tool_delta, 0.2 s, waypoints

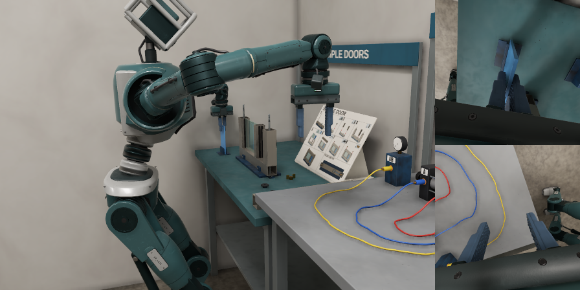R 236 214 1037, 0 100 0, -100 0 -6, 59. L 9 411 2164, 0 100 0, 97 0 25, 8. Base. Camera 546, -1 22 97, 100 4 0

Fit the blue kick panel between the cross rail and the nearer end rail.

R500501500 L500500470500500500492
